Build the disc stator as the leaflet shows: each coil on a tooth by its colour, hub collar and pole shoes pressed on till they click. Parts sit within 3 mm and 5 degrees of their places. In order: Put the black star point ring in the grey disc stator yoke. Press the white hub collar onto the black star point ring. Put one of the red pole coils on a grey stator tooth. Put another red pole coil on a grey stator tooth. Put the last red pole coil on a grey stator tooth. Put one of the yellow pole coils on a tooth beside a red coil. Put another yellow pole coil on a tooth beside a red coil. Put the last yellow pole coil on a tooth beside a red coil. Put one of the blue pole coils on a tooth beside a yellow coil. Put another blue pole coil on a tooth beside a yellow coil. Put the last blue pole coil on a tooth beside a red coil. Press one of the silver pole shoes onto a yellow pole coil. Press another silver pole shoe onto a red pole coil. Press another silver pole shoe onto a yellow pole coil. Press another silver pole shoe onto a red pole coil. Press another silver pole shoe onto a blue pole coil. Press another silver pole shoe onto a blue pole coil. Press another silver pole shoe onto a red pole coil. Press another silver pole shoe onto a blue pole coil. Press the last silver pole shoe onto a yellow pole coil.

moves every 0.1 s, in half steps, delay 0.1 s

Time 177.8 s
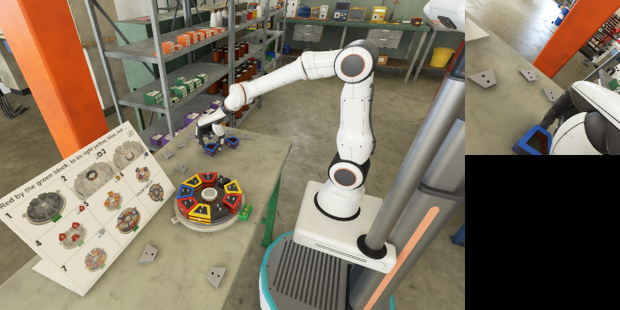C535 R474659487500600500406500534030t521530677i521601679m509562605r486557594l470555584e586549431

Rt502512498i502486497m500500497r500500497l501501498
R502500501t502522495i503478494m500500495r500500496l501501496
Rt502525494i503475493r500500496
Rt502526494i503475493m500500495r500500496l501501496
R500496500m500500496r500500496l501501497
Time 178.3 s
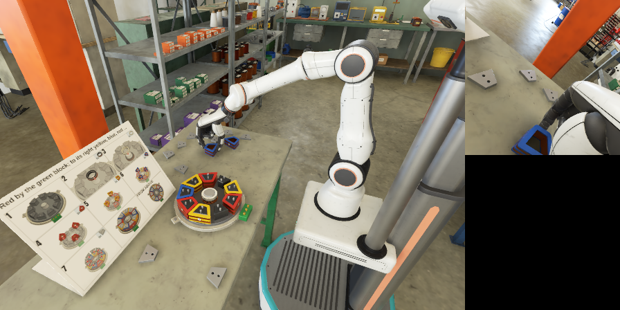C535 R474659487500600500406500534027t521532677i522599678m509562600r486557590l470556581e586549431

R500494500m500500496r500501496l501501497
R503484497500498500500m500500496r500501496l500501497
R505472489500494500500m500500496r500501496l500501497
R510460467499480502500m500500496r500501496l500501497
R516452440500464500500m500501496r500501497l500501497
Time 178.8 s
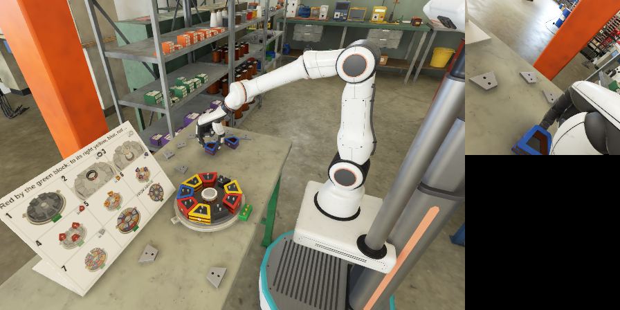C535 R475656486500600500405500532027t521532677i522599678m509562594r486558584l470558576e587549430

R523450419500452500500
R525454403500442500500m500502498r499502498
R525462399498440499500
R527468397496438499500
R527472399496438499500
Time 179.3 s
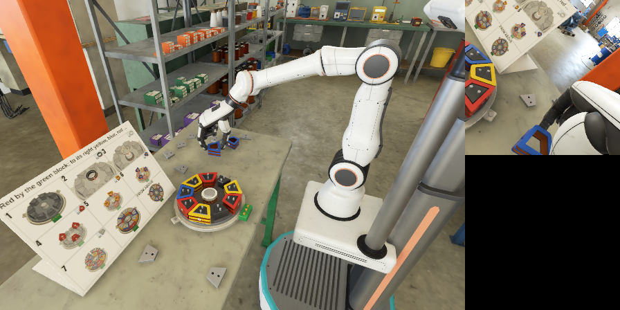C535 R480645464499600502401500487028t521532677i522599678m509564589r486560580l469559573e597548423

R527476399496438499500
R525482399497440497500
R526488401495440496500
R524494409495444496500
R520502422497454497500
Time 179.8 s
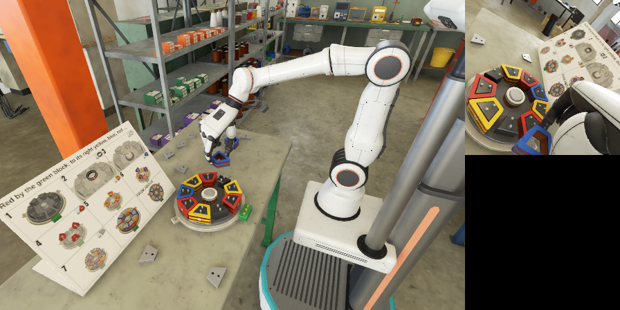C535 R487639437498600502425500434028t521532677i522599678m509564589r485560580l469559573e601548421

R514510448497468497500
R509514471494482498500
R505510489
hold
hold
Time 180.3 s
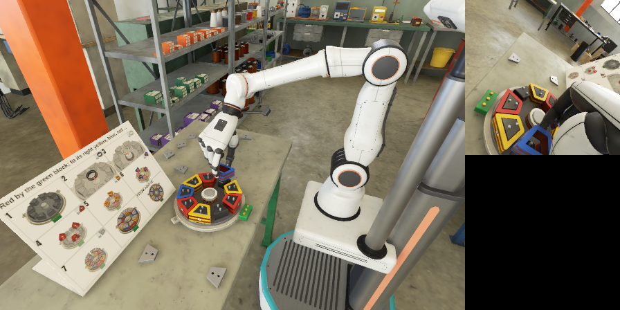C535 R491641424499600500444500417028t521532677i522599678m509564589r485560580l469559573e599548422

hold
R499504502501500498500
R497510503501502496500
R498514501
R502516501
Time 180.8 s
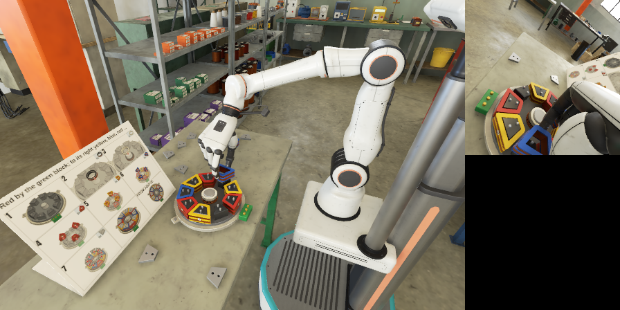C535 R490643424501600500444501417028t521532677i522599678m509564589r485560580l469559573e597548422

R502518501
R502520501
R502524501
R502528501
R502524501
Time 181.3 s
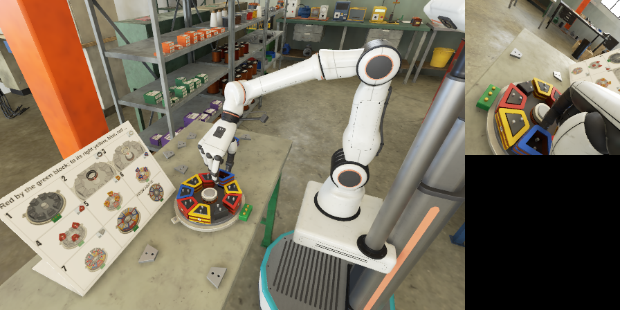C535 R490650424501600500443501417028t521532677i522599678m509564589r485560580l469559573e595548423

R502518501
R502508501
Rt504526494r500501499
hold
hold
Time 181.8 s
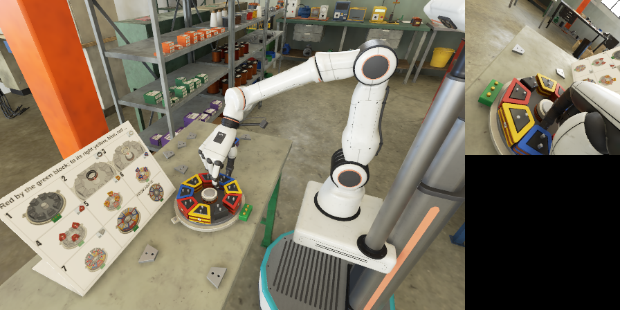C535 R490653424501600500444501417028t521532677i522599678m509564589r486560580l469559573e594548423

hold
Rt502520496i502481496
R502494501t500507499i500494499
R502484501t500499500i500501500
R501468502t500499500
R502446513t500498500i500501500
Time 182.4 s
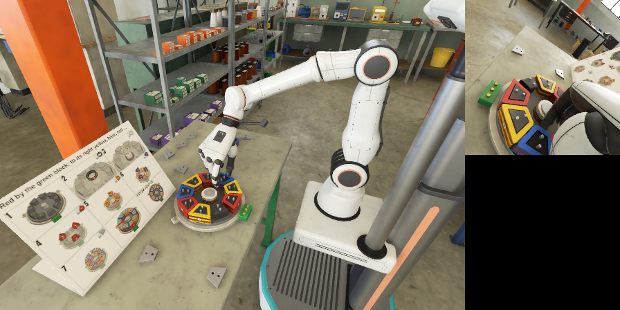C535 R490650424501600500444501417032t522530677i522601678m509564589r486561580l469559572e595548423

R505434531500502500500t500498500i500502500
R511450566500506500500t500494500i500507500m500498507r500497504l501497503
R516474599501510498500t500490500i500511500m500497510r500497509l501497508
R519492617499510498500t500492500i500509500m500498511r500497509l500499506
R518500618501510498500m500500508r500500503l500499503
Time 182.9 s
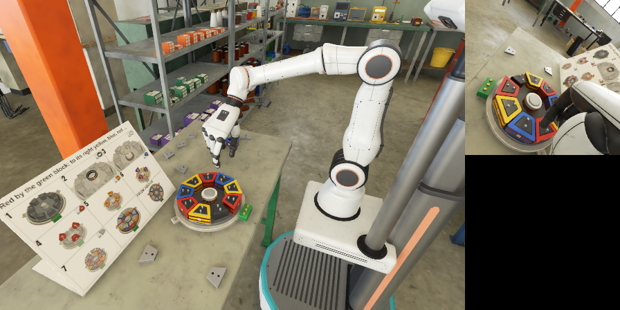C535 R493639441500600500439500421042t522522677i522610678m509561597r486557586l470556578e597548423

R518506618502510499500i500502500m500501506r500500503l500500502
R519510617502510499500r500500503l501500502
R519514617501510498500l501500502
R519518617502510499500r500500503l501500502
R519522617502510499500l500500503
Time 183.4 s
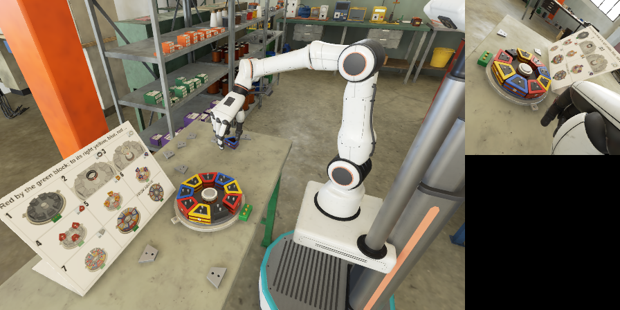C535 R497641473499600499432499427047t522519677i521613678m509562605r486557591l470556582e589549432

R520524613502510499500r500500502
R517528603502510499500
R515532586502508499500
R510530555
R505524531504502499500
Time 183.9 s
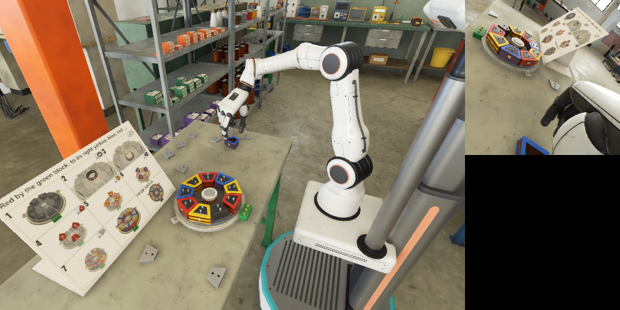C535 R501648499500600498426499432047t522519677i521613678m509562605r486557594l469556584e581553447

R503514511
hold
R502500499
hold
R500500500t500503500i500497500
R496508499t500506500i500495500
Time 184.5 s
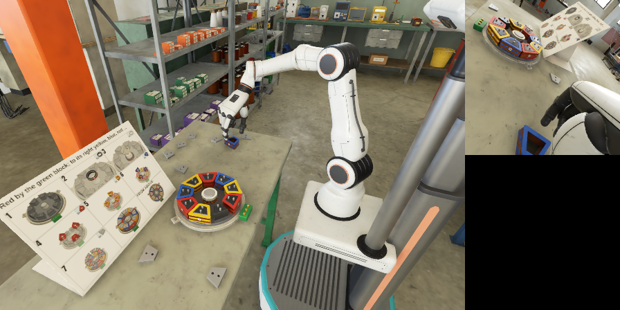C535 R501651502500600500426500433047t522519677i521613678m509562605r486557594l469556584e580555449

R492520500i500495500
R494530498t500505500i500495500
R501530498t500504500i500495500
R502522501t500504500i500495500
R502512501t500505500i500495500
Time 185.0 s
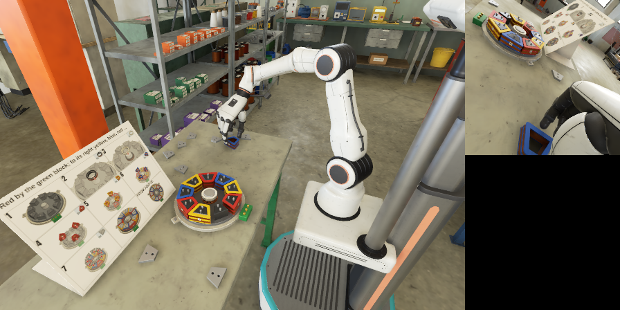C535 R500657502500600500426500433036t522527677i522605678m509562605r486557594l469556584e578556451

Rt500505500i500495500
R502500499t500505500i500495500
Rt500501500i500498500
Rt501510498i501490498m500500498r500500498l501500499
Rt501519495i502481495m500500495r500500496l501501496
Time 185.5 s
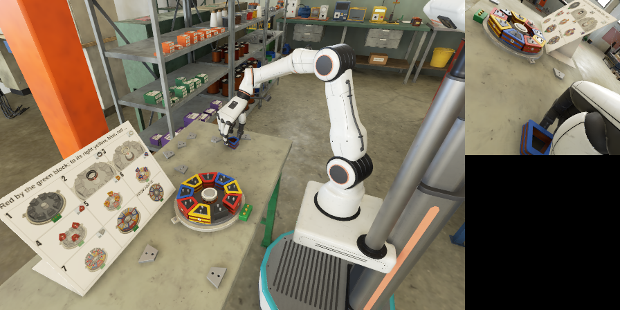C535 R500659502500600500426500433029t522531677i522602678m509562605r486557594l469556584e578556451

Rt502525493i503475493r500500496
Rt502524494m500500495r500500496l501501496
R501496498t502525494i503475494m500500496r500500496l501501497
R501492498m500500496r500501496l500501497
R501482498m500500496r500501496l500501497
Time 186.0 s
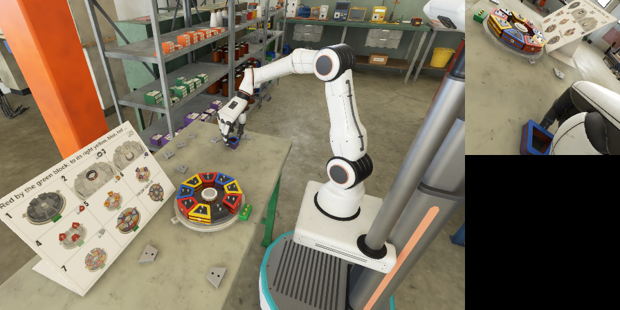C535 R500659502500600500426500433027t522533676i522600678m509562597r486557587l470558578e578556451

R500468494m500500496r500501496l500501497
R498456466500490500500m500500496r500501496l500501497
R495450434500478500500m500501496r499501496l500501497
R491456405500470500500
R488464388500464500500m500502498r499502498l500500498
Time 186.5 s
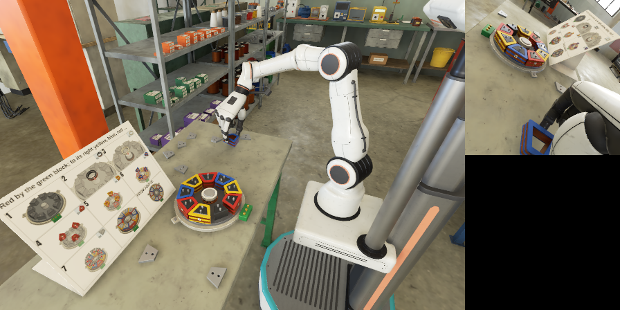C535 R498648489499600501436500423027t522533676i521600678m509563590r486559581l469560573e581553444

R489472379499462498500
R490474382499462498500
R489478379498460499500
R489480379496460499500
R489484379496460499500
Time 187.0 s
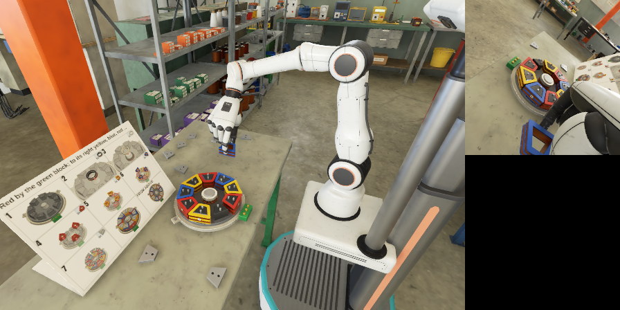C535 R495643460499600502465502406028t522533676i521600678m509564589r485560580l469559572e583550434

R488484381496462499500
R489486378496462499500
R489488378496460501500
R489490379498460501500
R490490382498462499500
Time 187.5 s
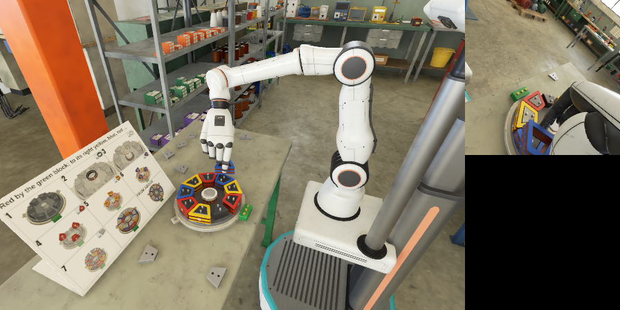C535 R492639427499600502502502400028t522533676i521600678m509564589r485560580l469559572e582550428

R489494379496462499500
R490498382496462499500
R490502388496464501500
R492506403496468501500
R495512434496478501500
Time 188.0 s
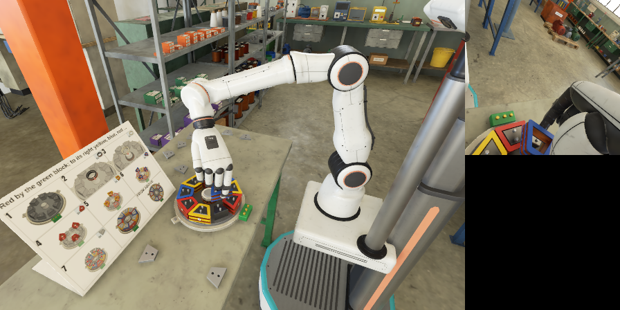C535 R489639396499600502536502407028t522533676i521600678m509564589r485560580l469559572e575551422

R498514464496488499500
hold
R501500496498500501500
R502498501
hold
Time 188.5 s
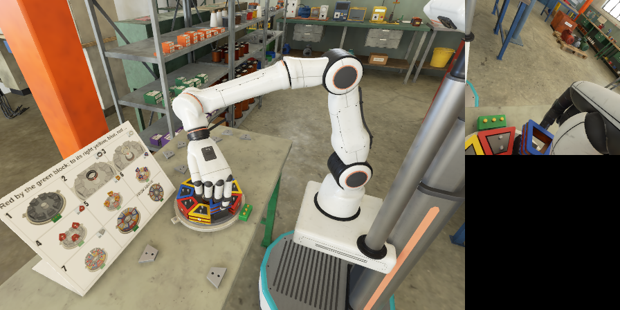C535 R488641389499600501544501410028t522533676i521600678m509564589r485560580l469559572e570553420

hold
hold
hold
R503496503
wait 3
R505504504498498499500
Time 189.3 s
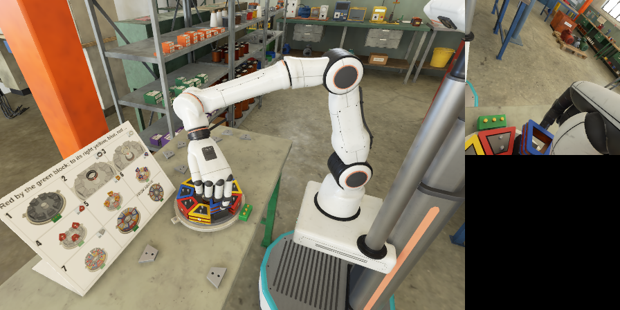C535 R488641389499600500544501410028t522533676i521600678m509564589r485560580l469559572e570553420

R506512506499496498500
R505516506
R503516503
R504516501
R502518501
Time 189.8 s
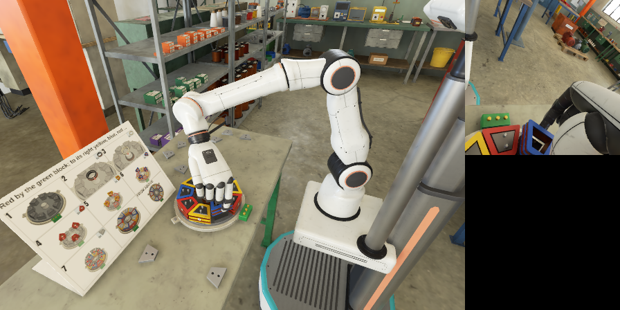C535 R489645390500600500545500411028t522533676i521600678m509564589r485560580l469559572e569553420

R502522501
R502528501
R502526501
R501518502
R504506501t501525494r500501499
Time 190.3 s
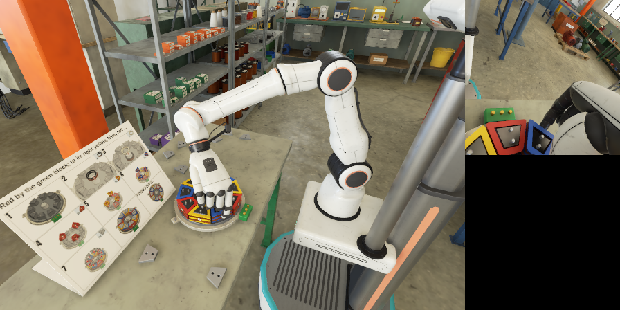C535 R489653389501600500545500411028t522533676i521600678m509564589r485560580l469559572e566554420

hold
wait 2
Rt501513498i502487498
R501494502t501500500i500499500
R501482502t500499500i500501500
R502466501t500499500i500501500
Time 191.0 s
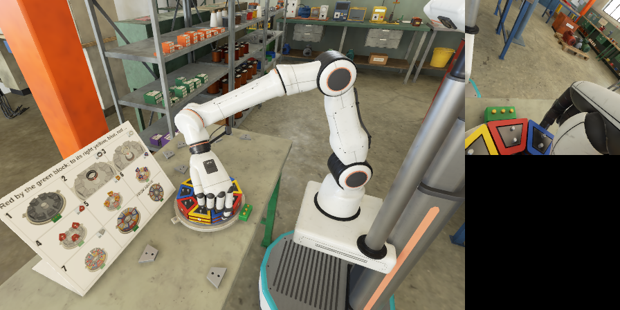C535 R489653389501600500545499411030t522532677i521600678m509564589r486561579l469559572e566554420

R502440501t500498500i500501500
R504424501t500497500i500504500m500499502r500499502l500499502
R504434501t500492500i500508500m500499508
R502458501500500500500m500499508r500499507l500499506
R502480501m500500509r500499505l502497509
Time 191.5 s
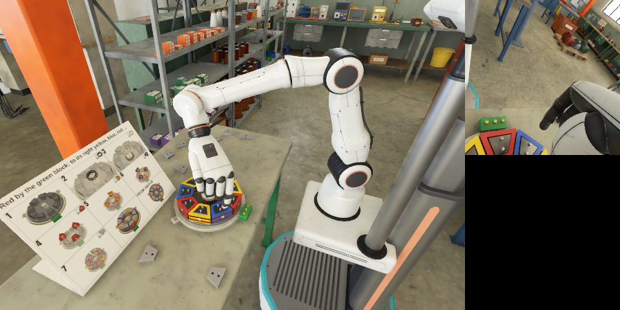C535 R489638389500600500545500411036t522527677i521606678m509563592r486560581l468559573e571553420

Rm500499507r500498509
Rm500499507l500500504
Rr500499506l500500503
Ri500501500r500500502
Rt500496501i500506501
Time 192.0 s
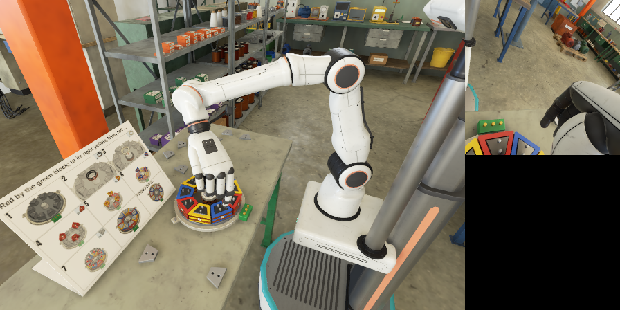C535 R489636389500600500545500411042t522523677i521610678m509562605r486557593l469556584e571553420

Rt499485502i499519502
Rt499472501i500525501
Rt500469498i501529497r500500501
Rt501479496i501519496
hold
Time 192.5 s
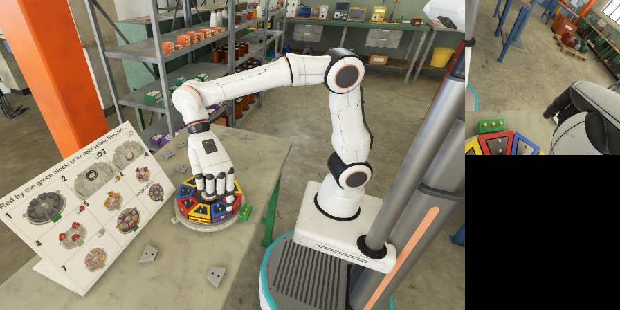C535 R489636389500600500545500411091t521490677i521643678m509562605r486557593l469556584e571553420

Ri500503499
hold
hold
R498498508500504500500t500509502i500497501
R493498517500508500500t500515502i500492502
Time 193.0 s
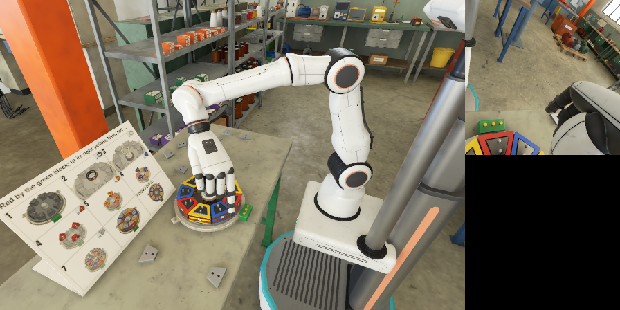C535 R489636389500600500545500411099t522485675i521649676m509562605r486557593l469556584e571553420

R485496529500512500500t500516501i500489502
R479496540499518502500t500512500i500489501
R471498554499524502500t500510500i500489500
R464498564500530500500t500513500i500490500
R459500573500534500500t500513500i500490500
